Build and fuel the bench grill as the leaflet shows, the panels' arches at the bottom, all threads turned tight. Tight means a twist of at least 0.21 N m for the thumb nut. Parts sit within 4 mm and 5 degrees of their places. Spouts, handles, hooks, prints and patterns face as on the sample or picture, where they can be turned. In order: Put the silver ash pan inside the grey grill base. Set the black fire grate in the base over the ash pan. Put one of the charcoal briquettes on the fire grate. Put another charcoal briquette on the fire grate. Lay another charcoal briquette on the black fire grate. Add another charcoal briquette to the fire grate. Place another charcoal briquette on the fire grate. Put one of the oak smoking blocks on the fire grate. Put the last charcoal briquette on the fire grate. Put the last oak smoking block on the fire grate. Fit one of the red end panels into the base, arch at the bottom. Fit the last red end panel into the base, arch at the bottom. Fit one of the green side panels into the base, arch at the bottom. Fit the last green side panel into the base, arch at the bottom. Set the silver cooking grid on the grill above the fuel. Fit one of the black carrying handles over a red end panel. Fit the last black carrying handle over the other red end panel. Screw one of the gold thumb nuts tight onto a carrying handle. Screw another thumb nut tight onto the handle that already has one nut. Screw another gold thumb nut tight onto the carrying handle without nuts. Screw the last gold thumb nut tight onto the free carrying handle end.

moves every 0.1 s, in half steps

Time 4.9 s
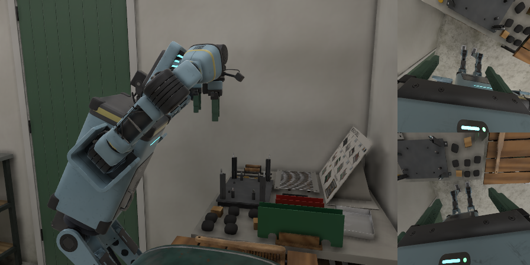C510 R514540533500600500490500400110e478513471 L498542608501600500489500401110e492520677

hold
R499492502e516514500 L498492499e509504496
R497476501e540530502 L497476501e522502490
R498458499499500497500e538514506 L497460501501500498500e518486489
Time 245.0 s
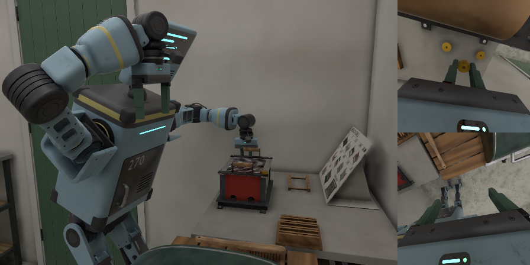C510 R470527459500600499458500409110e416510418 L560611643501600500404501528027e492553682

L496392491500494500500
L492396486499490502500
L491400479499486502500
L487412467502480501500
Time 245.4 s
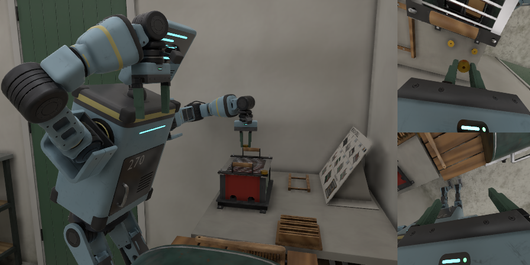C510 R470527459500600499458500409110e416510418 L558591640501600499402501521027e494552682

L481428457502472501500
L474456446500462500500
L469482434499456502500
L462498421499446502500
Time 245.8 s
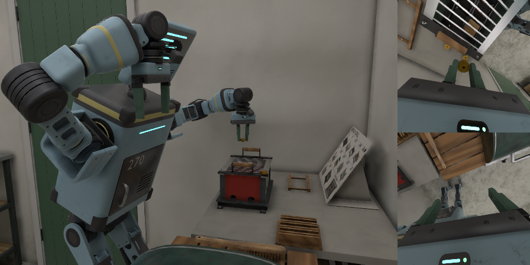C510 R470527459500600499458500409110e416510418 L552581627501600500400501491027e499549680

L460504410500438500500
L456504403500434500500
L455504402498434499500
L455504405497434501500e550478464
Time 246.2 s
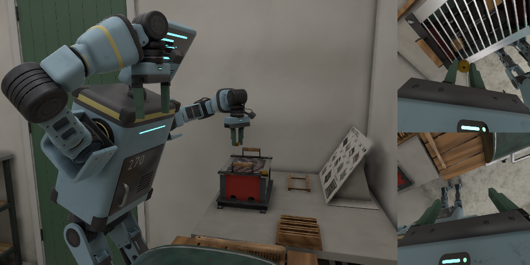C510 R470527459500600499458500409110e416510418 L542582607501600501416501446027e507547675

Re497498501 L455504402499432502500e557472457
L456504403500432500500e562468448
L455508402500434500500
L455504402498434499500
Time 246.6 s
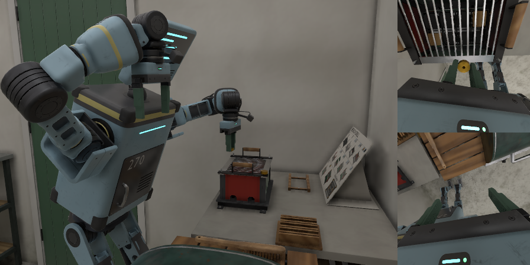C510 R470527459500600499458500409110e415509418 L533582588501600501446502416027e520541663

L455508405499434502500
L458508409499436502500
L463510419498444499500e546472420
L471512437498458499500e531478437
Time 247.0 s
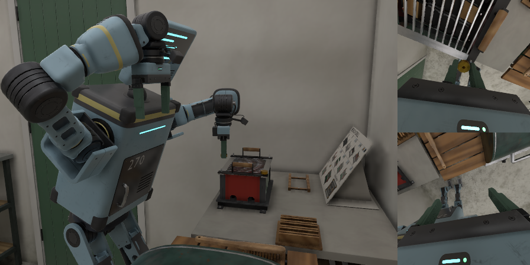C510 R470527459500600499458500409110e415509418 L524584569501600501489501401027e533535646

L480512459499470502500e520488461
L491508479499484502500
L499506495
hold
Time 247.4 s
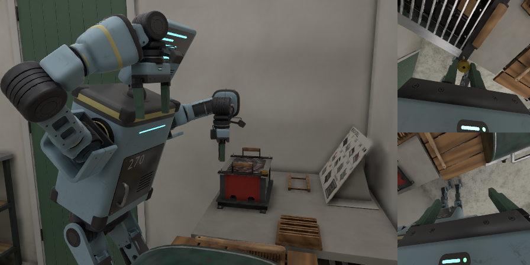C510 R470527459500600499458500409110e415509418 L522586564500600501502501400027e536533640

hold
hold
L500510500
L500522500
L500530500
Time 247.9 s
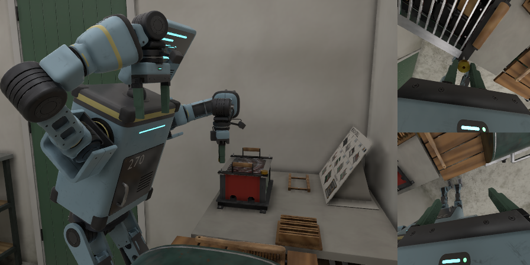C510 R470527459500600499458500409110e415509418 L522589564500600501502501400027e536535640

L500532500
L499528502
L500522500
L498518499
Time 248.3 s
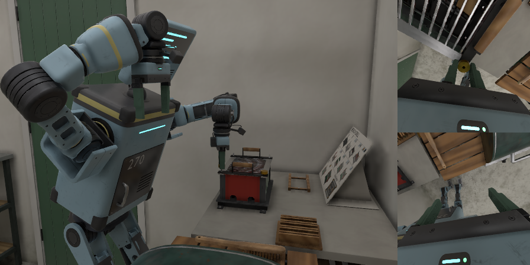C510 R470527459500600499458500409110e415509418 L522594564500600501502501400027e536537640

L500518500501502498500
L500510500500522500500
L502504501500548500500
L502502501500576500500e500502500
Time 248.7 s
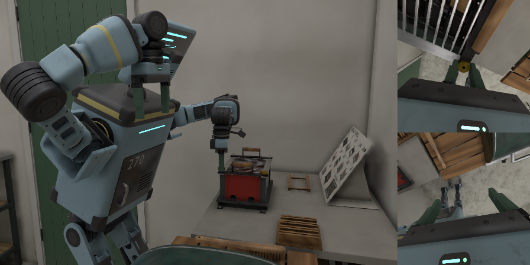C510 R470527459501600499458500409110e415509418 L521596564500600501486501401027e537539639

L502502501500594500500
L503502499500602500500
L503502499500606500500e501506498
L503502499500606500500
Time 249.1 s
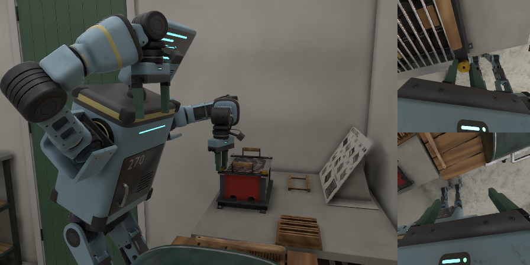C510 R470527459501600499458500409110e415509418 L521596564501600500423501436027e537540639

L503502499500606500500
L503502499500608500500e500504500
L503502499500606500500
L503502499500606500500
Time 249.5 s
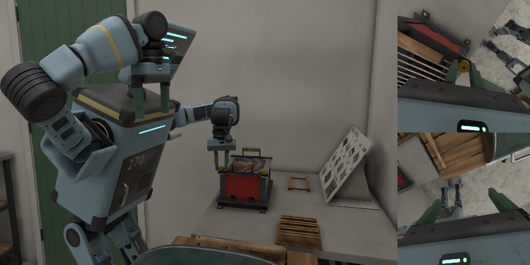C510 R470527459501600499458500409110e415509418 L521597564501600500400501508027e537541639

L503502499501606498500e501502503
L503502499501606498500
L501502498500606500500
L501502498500606500500e500504500
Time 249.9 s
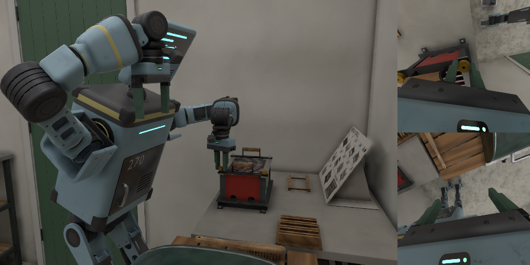C510 R470527459501600499458500409110e415509418 L521597564501600500434501575027e537542640

L501502498500606500500
L501502498500606500500
L501502498500604500500
L501502498500606500500e500502500
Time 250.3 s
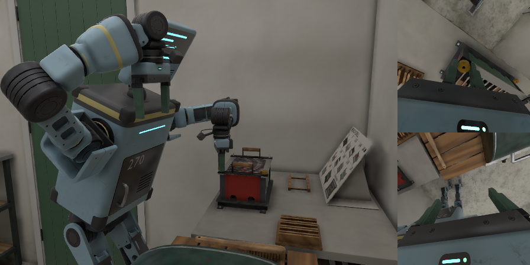C510 R470527459500600499458500409110e415509418 L521597564501600499505501600027e537543640

L501502498500608500500
L501502498500606500500
L501502498500606500500e501504498
L500502500500606500500
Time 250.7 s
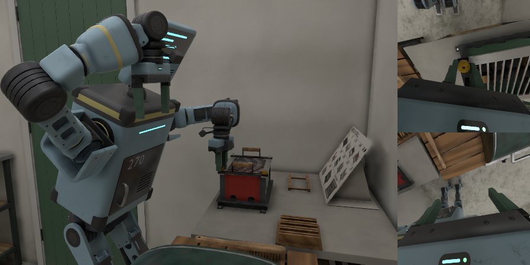C510 R470527459500600499458500409110e415509418 L521597564500600499573500568027e537544640

L500502500500604500500
L500502500500590500500
L500502500500572500500e500500500
L500502500500542500500
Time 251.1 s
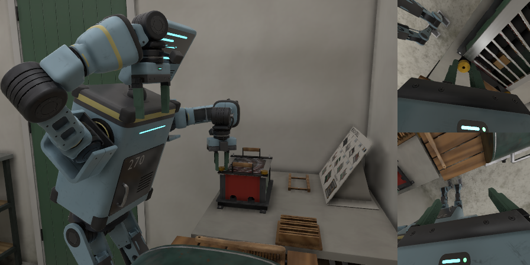C510 R470527459501600499458500409110e415509418 L521597564500600499600500509027e537545640

hold
hold
hold
L500502500500486500510
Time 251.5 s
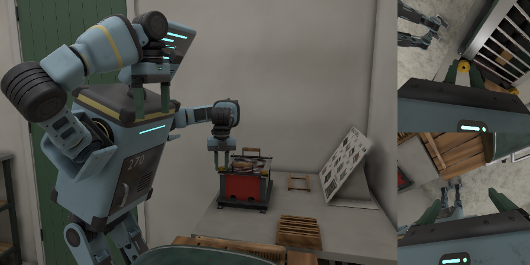C510 R470527459500600499458500409110e415509418 L521597564500600499600500503027e537545640

L500502500501464498500
L500502500501432498500
L500500500500404500500e499492502
L500498500500390500500
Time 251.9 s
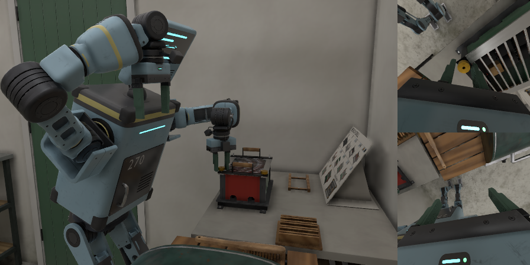C510 R470527459500600499458500409110e415509418 L521597564501600500593499538037e537544640

L500498500500388500500
L501500498500390500500
L501500498500388500500e500492500
L500500500500388500500
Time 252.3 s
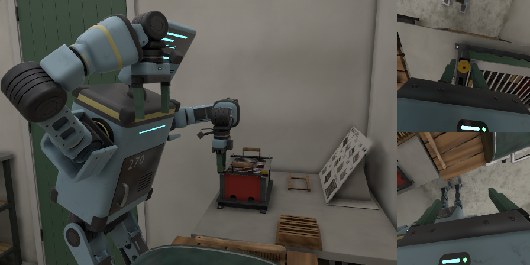C510 R470527459500600499458500409110e415509418 L522597564501600500525500597037e537543639

L500500500500388500500
L500502500500390500500e500494500
L501500498500388500500
L500500500500388500500
